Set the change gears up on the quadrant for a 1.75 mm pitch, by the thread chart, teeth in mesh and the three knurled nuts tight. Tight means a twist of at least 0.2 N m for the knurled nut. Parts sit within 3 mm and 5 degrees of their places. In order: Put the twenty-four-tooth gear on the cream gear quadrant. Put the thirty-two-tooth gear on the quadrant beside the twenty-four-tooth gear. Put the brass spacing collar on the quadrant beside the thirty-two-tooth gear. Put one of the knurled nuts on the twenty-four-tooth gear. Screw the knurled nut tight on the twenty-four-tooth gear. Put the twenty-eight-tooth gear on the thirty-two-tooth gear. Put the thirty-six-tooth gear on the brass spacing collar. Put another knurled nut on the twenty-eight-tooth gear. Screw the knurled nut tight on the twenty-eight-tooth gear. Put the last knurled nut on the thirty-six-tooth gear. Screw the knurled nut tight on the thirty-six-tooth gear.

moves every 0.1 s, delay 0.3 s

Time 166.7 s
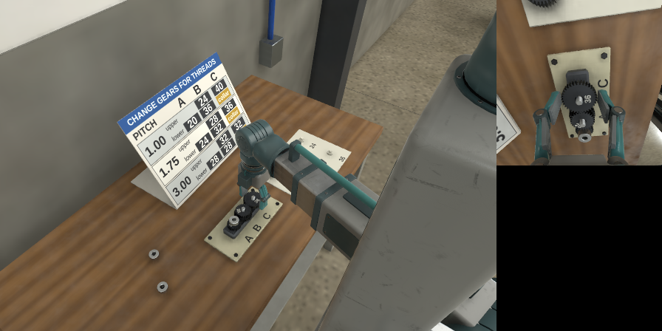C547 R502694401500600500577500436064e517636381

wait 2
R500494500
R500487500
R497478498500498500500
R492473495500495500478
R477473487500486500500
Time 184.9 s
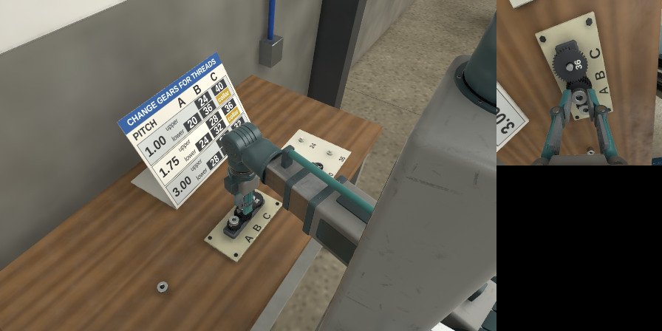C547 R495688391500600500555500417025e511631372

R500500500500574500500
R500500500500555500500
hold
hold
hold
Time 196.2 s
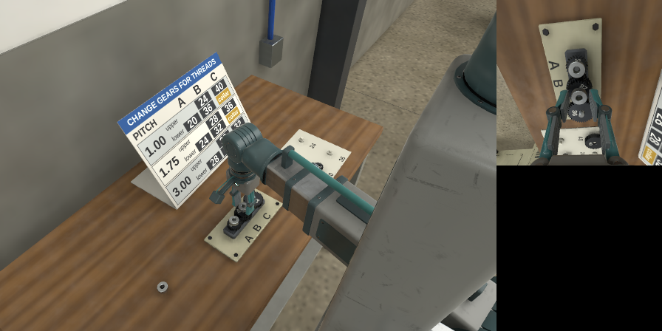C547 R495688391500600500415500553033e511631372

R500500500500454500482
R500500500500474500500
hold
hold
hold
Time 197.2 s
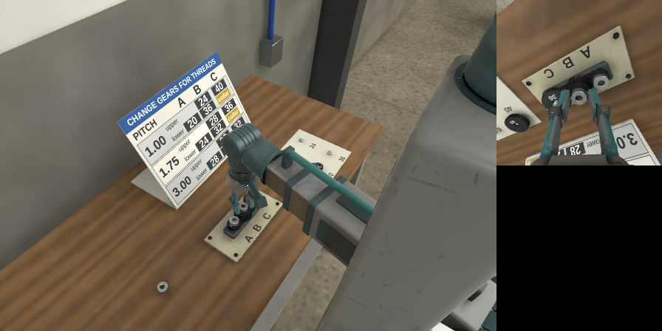C547 R495688391500600500413500451026e511631372

hold
hold
R500500500500523500500
R500500500500546500500
R500500500500566500500
R500500500500574500500
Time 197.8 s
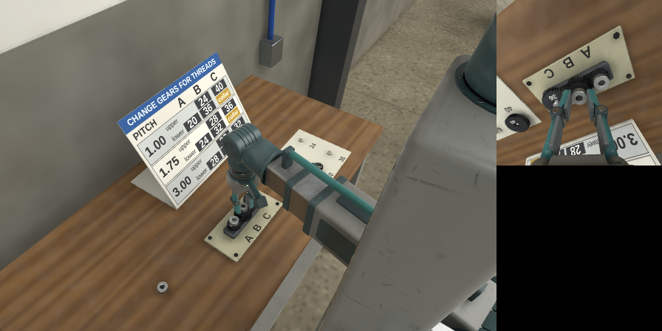C547 R495688391500600500413500451025e511631372

R500500500500576500500
R500500500500577500500
R500500500500577500500
R500500500500577500500
R500500500500577500500
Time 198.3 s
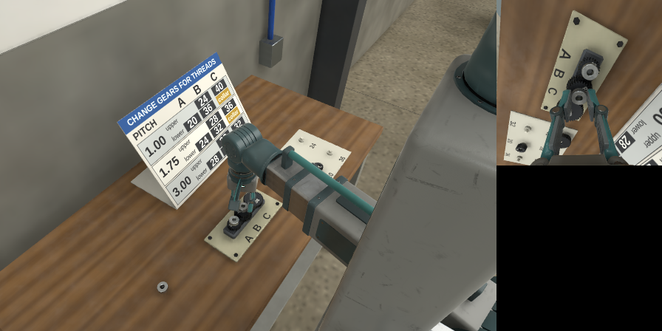C547 R495688391500600500403500526025e511631372

R500500500500578500500
R500500500500578500500
R500500500500578500500
R500500500500577500500
R500500500500577500500
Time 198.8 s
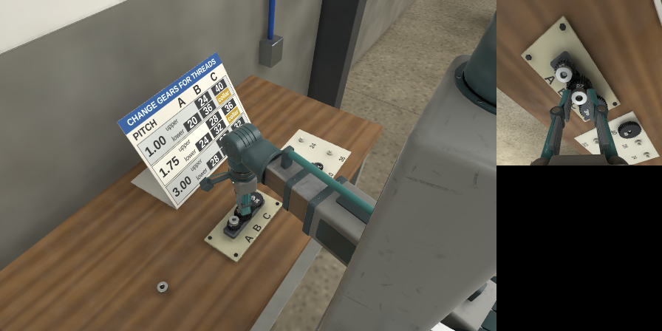C547 R495689391500600500474500596025e511632372

R500500500500577500500
R500500499500578500500
R500500499500578500500
R500500499500578500500
R500500499500577500500
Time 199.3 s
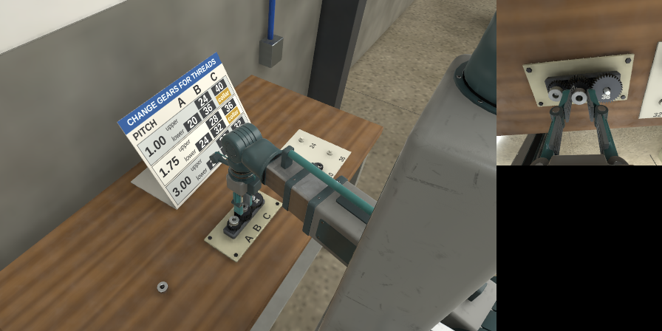C547 R495689391500600500570500571025e511632372

R500500499500577500500
R500500499500577500500
R500500499500577500500
R500500499500577500500
R500500499500578500500
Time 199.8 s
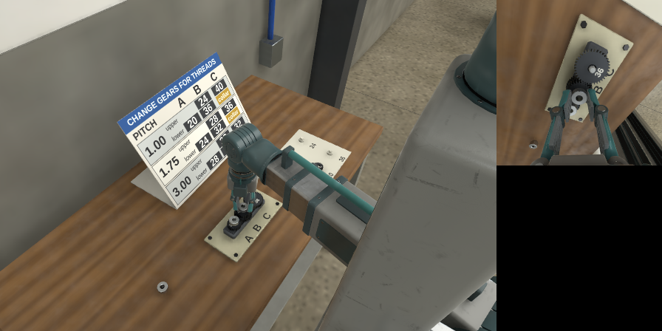C547 R495689391500600500597500475025e511632372

R499500499500578500500
R499500499500578500500
R499500500500577500500
R499500500500573500500
R499500500500554501500
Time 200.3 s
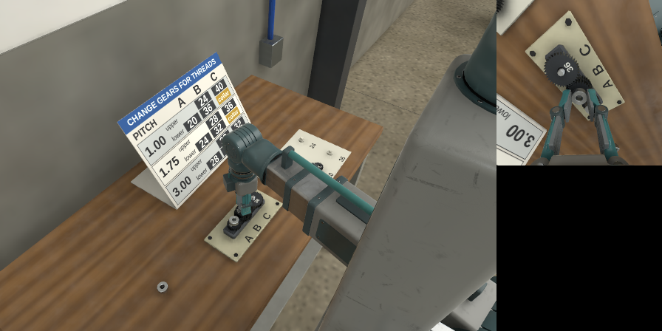C547 R495689391500600500527500404025e511632372

R499500500500532501500
hold
hold
hold
hold
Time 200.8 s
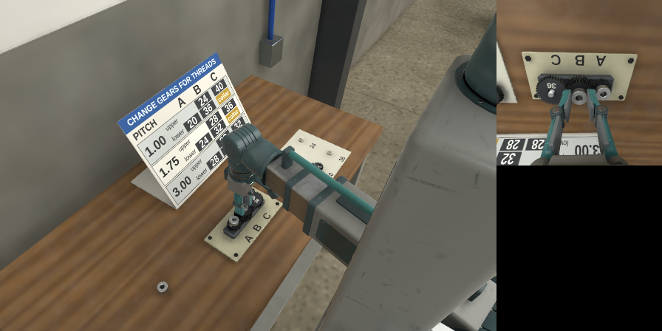C547 R495689391500600500445500417025e511632372

R499500500500499500514
R499500500500499500508
hold
hold
R501500500500496500500
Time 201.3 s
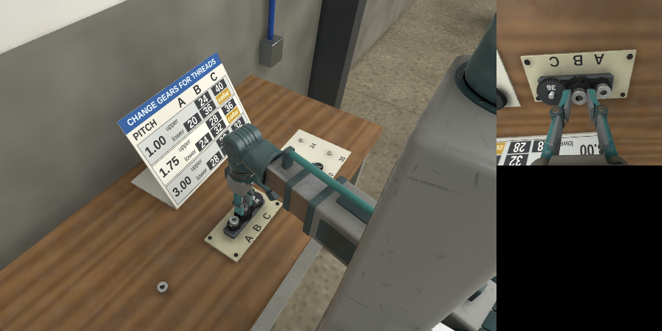C547 R495689391500600500441500419025e511632372

R501500500500476500500
R500500500500452500500
R500500500500432500500
R500500500500423500500
R500500500500420500500
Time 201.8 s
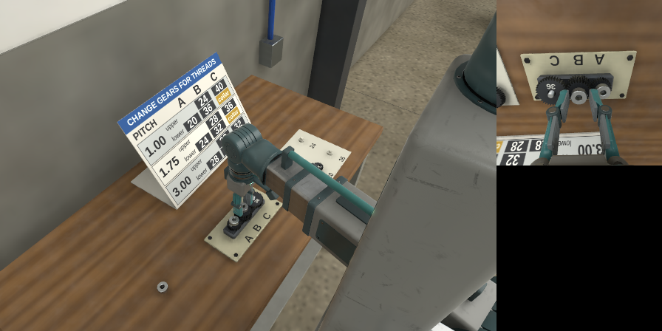C547 R495689391500600500446500416033e511632372

R500500500500419500500
R500500500500419500500
R500500500500418500500
R500500500500418500500
R500500500500418500500
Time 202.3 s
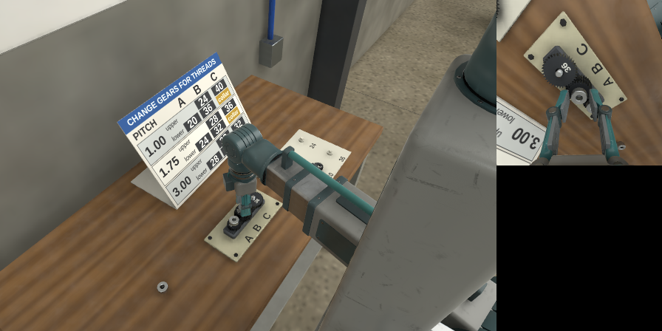C547 R495689391500600500540500408033e511632372

R500500500500419500500
R500500500500419500500
R500500500500419500500
R500500500500418500500
R500500500500418500500
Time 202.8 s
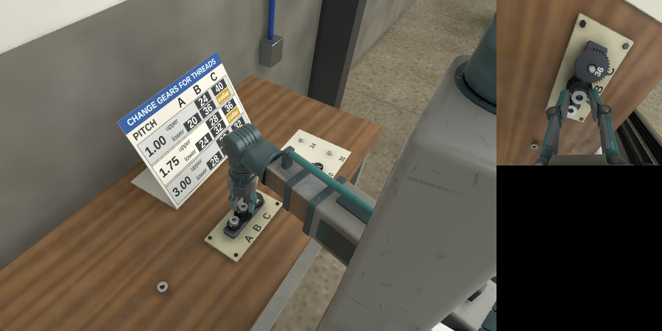C547 R495689391500600500600500494033e511632372

R500500500501418500500
R500500500501418500500
R500500500501418500500
R500500500500419500500
R500500500500419500500
